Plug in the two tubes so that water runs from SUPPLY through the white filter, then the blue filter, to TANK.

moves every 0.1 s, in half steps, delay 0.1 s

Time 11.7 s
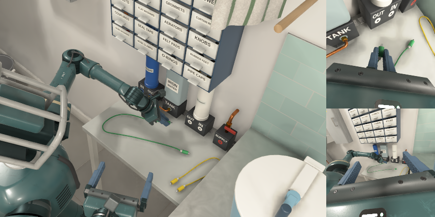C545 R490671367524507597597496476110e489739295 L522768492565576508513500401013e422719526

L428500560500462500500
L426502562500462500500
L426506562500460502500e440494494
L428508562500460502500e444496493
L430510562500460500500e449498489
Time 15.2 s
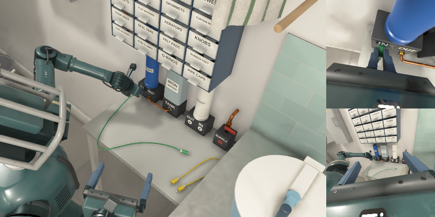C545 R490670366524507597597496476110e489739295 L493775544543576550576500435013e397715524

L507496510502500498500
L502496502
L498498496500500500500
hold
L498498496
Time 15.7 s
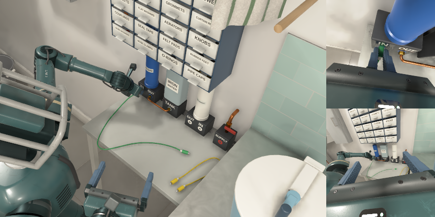C545 R490671367524507597597496476110e489739295 L493775544542576550576500435013e397715524

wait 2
L500498498500500500521
L500498500
L498494500
L496488494
L497474480e492508500
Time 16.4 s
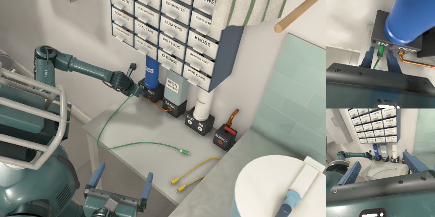C545 R490671367524507597597496476110e489739295 L493775544542576550576500435034e397715524

L502464462500504498500
L518462437500514500500
L531466418500526500500
L544476410500534500500
L547484415500538500500
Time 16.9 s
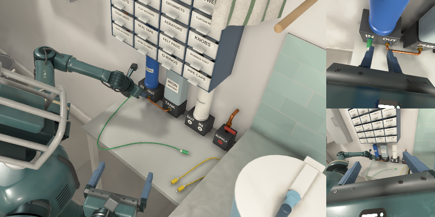C545 R490671367524507597597496476110e489739295 L496766531548576545569500428034e397716524

L553492417500540502500
L555494417500540502500
L557496417498540500500
L557496419498540500500
L559500421500540500500
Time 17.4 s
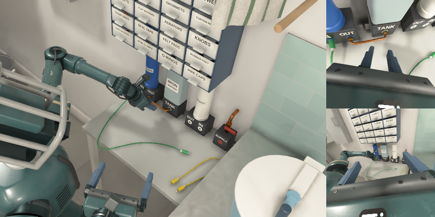C545 R490671367524507597597496476110e489739295 L510764508560576526539500408034e408717526

L561502422500540500500
L561502422500540500500
L559504423500540500500
L559508423500540502500e571504492
L561512424500538502500e573502488
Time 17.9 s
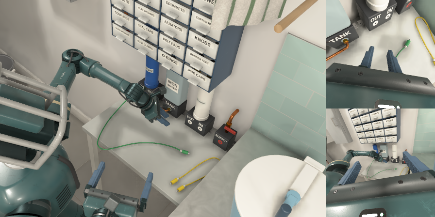C545 R490671367524507597597496476110e489739295 L525764487565576502503501400034e426719526

L561514422500538500500e575506483
L559520423500538500500e573510478
L550526433498528500500e563512478
L541526448498516500500e555510477
L524522469500506500500
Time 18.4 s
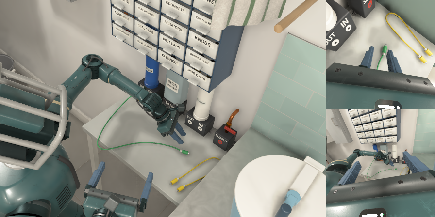C545 R490671367524507597597496476110e489739295 L540769467561577481470500405034e445721520

L511514487
hold
L500502500
hold
hold
L498510500
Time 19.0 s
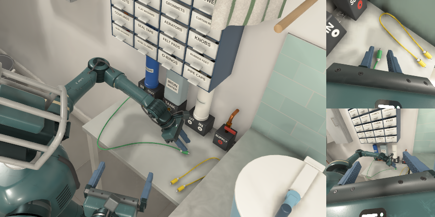C545 R490671367524507597597496476110e490739295 L544772463561577480468501405034e450722518

L496520500
L496530500
L498534498
L498534498
L500526500
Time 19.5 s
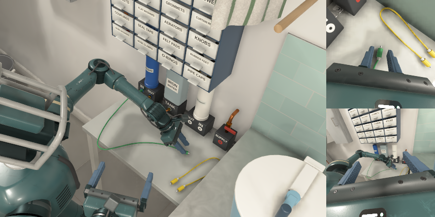C545 R490671367524507597597496476110e489739295 L543778462561577480468500405034e450724518

L500518500
L500510500
L500504500
hold
L500500502498502500466
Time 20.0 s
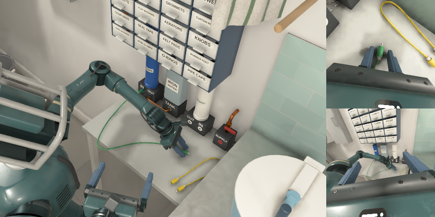C545 R490671367524507597597496476110e490739295 L543782462561577480468500405034e450726518

hold
L500500500500500500500
hold
hold
hold
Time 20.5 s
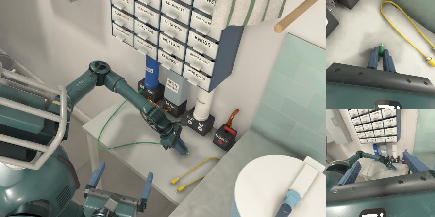C545 R490671367524507597597496476110e489739295 L543782462561577479467500406013e450726518

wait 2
L500494502
L500486502500496500500
L500472504500486500500
L500462504500474500500
L500460508500466500500
L497464512500462500500
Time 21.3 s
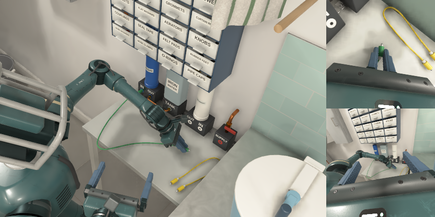C545 R490671367524507597597496476110e489739295 L543777463562577485477500403013e450725518

L495468520500462500500
L491470523500462500500e508486496
L488478529502462500500
L488484533502462500500
L488494535500460500500
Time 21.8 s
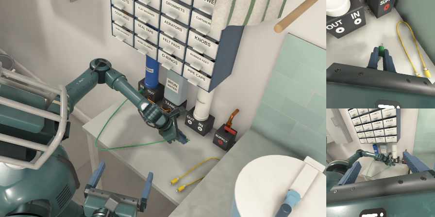C545 R490671367524507597597496476110e489739295 L541769469564577507511500401013e452722517

L488500537500460500500
L488508537500462500500
L490512535500462500500
L494518534500460500500
L498522532500460500500
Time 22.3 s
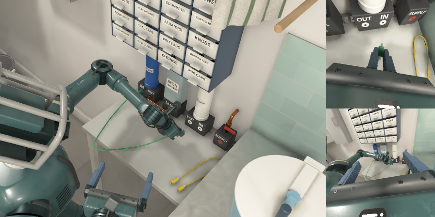C545 R490671367524507597597496476110e489739295 L538769478557577529546500411013e454723516

L504522532502462500500
L510518533502464500500e529500482
L516514535500470502500e523500485
L522510535500480500500e515504489
L518508527500490500500
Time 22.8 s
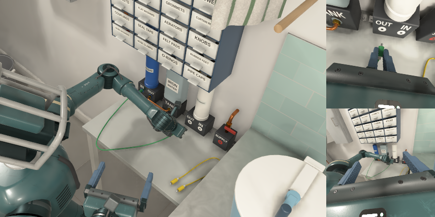C545 R490671367524507597597496476110e489739295 L540774487544577547573500431013e460725512

L511504517
hold
L502500502
hold
hold
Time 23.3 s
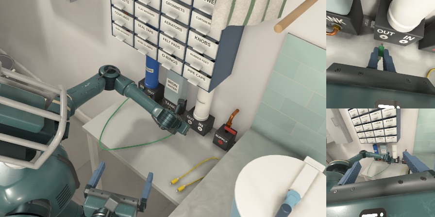C545 R490671367524507597597496476110e489739295 L543775492542577549576500435013e461726511

L506498504
L511496511
L511496513
L509498511
L509498511
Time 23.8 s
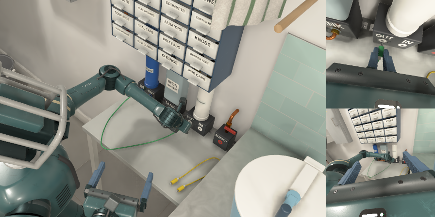C545 R490671367524507597597496476110e489739295 L545775493542577548576500435013e461726511

L509500509
L509500511
L509500515502500498500
L513498521502498496500
L514498527504496494500
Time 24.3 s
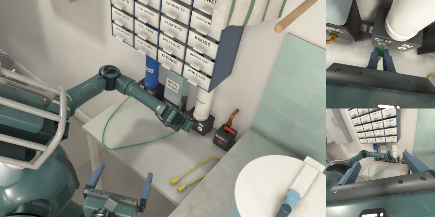C545 R490671366524507597597496476110e489739295 L546775495541577548576500434013e462726511

L516496529
L518496533506498492500
L518496535508496493500
L518496535
L514496533
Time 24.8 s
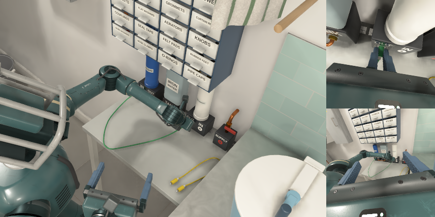C545 R490671366524507597597496476110e489739295 L548775497541577549576500435013e462726511

L514496531
L511496521504498494500
L505496510502498496500
L500496502502500498500
L498496496500502500500
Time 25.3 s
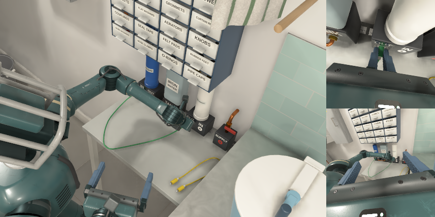C545 R490671367524507597597496476110e489739295 L548775497541577548576500435013e462726511

L496496494
hold
hold
L498498498500500500521
L500500498
L498496498
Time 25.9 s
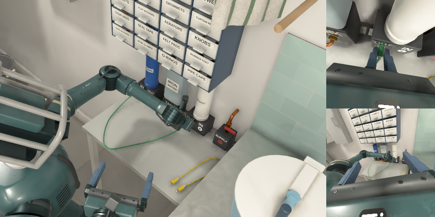C545 R490671367524507597597496476110e489739295 L548775496542577548576500435021e462726511

L496490494
L491476483
L486466469
L485466457
L485470447
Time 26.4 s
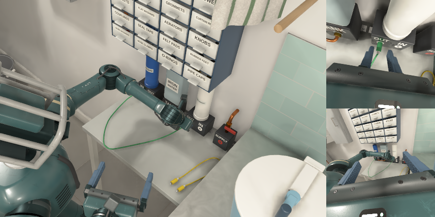C545 R490671367524507597597496476110e489739295 L545769492542577548576500435034e462725511

L488476441e525488482
L488482437e525488482
L490488435
L492490437500504500500
L495492446498518500500
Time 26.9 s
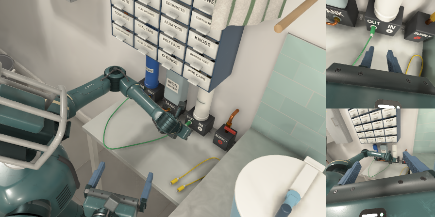C545 R490671367524507597597496476110e489739295 L542764475542577548575500434034e468722506

L497496456498532500500
L498498466500540502500
L500500474500540502500
L501500476498540500500
L501500476498540500500
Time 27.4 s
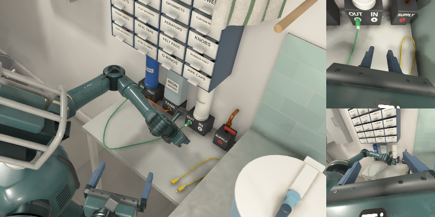C545 R490671367524507597597496476110e489739295 L541763465554577533552500415034e467722507

L499498476500540500500
L499498476500540500500
L499500476500540500500
L499500476500540502500
L499500476500540502500e483492511
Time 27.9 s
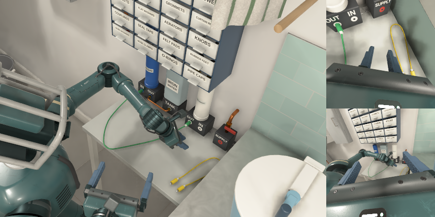C545 R490671367524507597597496476110e489739295 L541763459562577511517500401034e461722512

L499500476498540500500e479492515
L499500476498540500500
L499500476500540502500
L499498476500540500500
L499500476500540500500
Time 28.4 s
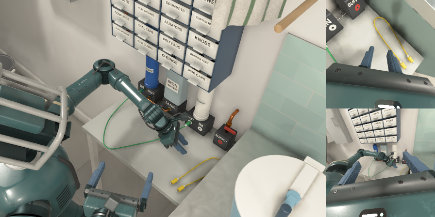C545 R490671367524507597597496476110e490739295 L541763452561578488480500402034e457721515

L497502476500540502500
L497502476500540502500
L497502476500540500500
L499502476500540500500
L500502474500540500500
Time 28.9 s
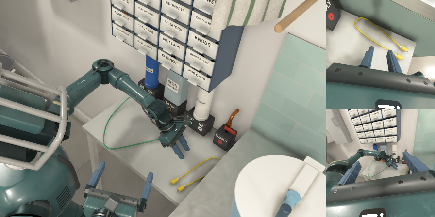C545 R490671367524507597597496476110e490739295 L540763446552578466446500416034e456722515

L497502476500540500500
L497502476500540500500e515498491
L497502476500540500500
L497502476500540500500
L497504478502540500500
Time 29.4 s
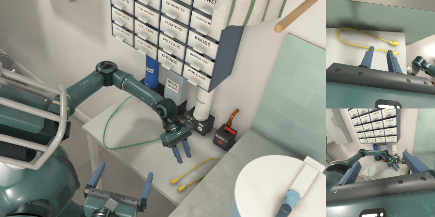C545 R490671367524507597597496476110e489739295 L539764439537578450419500441034e459722513

L497504478502540500500
L497504476500540500500
L497504476500540500500
L497504478500540500500
L497506478500540500500
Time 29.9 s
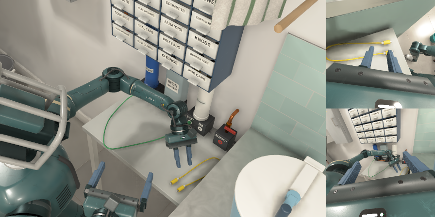C545 R490671367524507597597496476110e489739295 L539765433516579441403500474034e466725508

L497506478500540500500
L497506478502540500500
L497506478502540500500
L497506478500540500500
L497506480500540500500
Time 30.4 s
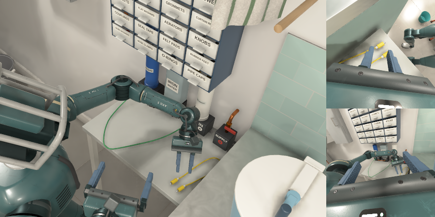C545 R490671367524507597597496476110e489739295 L538766427493579439401500511034e475727498

L497508480500540500500
L497510478500538500500
L498516474500536500500
L498520472502530498500
L497518480502518498500
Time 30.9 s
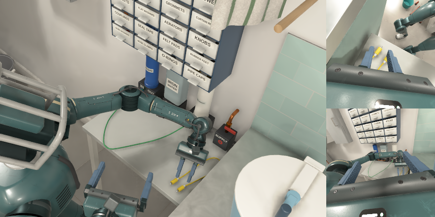C545 R490671367524507597597496476110e489739295 L537769421473579445411500545034e484728485

L499514490
L500510498
L500504498500500500500
hold
hold
L502508502
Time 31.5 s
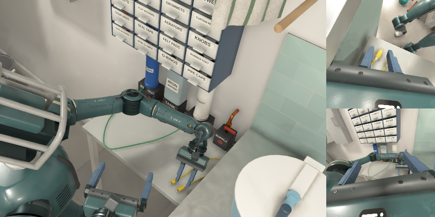C545 R490671367524507597597496476110e489739295 L537772419470580448413500550034e486729481

L502520504
L502532502
L502538502500498500500
L500534500
L500526500
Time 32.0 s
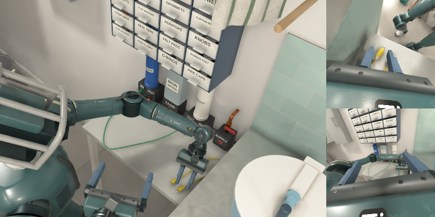C545 R490671367524507597597496476110e489739295 L537778419470580447413500549034e486732481

L500516500
L500510500
hold
L500502500
L500500500500500500466
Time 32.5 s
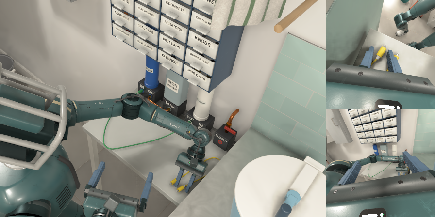C545 R490671367524507597597496476110e489739295 L537782419471580447413500549034e485734480

hold
L500500500
hold
hold
hold
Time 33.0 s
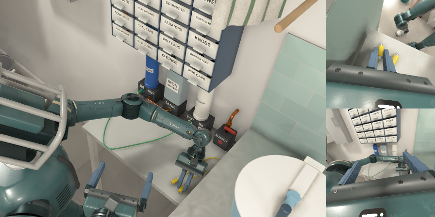C545 R490671367524507597597496476110e489739295 L537782419471580447413500549014e485734480

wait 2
L500494502
L500486502500498500500
L502470506500486500500
L503462510500476500500
L505464514500468500500
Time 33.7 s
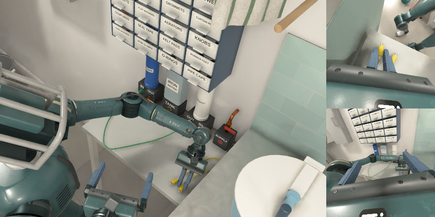C545 R490671367524507597597496476110e489739295 L537779420473580446411500545013e485733482

L505474516500462500500e475482549
L505480520500460500500e471482550
L505482522500460500500e469490546
L505486522500460500500
L507488524500460500500
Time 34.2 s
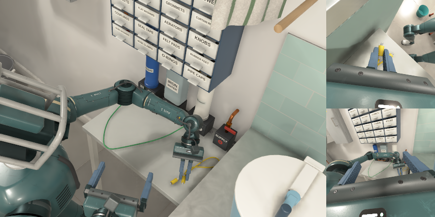C545 R490671367524507597597496476110e489739295 L539772424492580441401500513013e478729495

L506490526500462500500
L506492526500462500500
L504492526500460500500
L504494526500460500500
L506494528500460500500
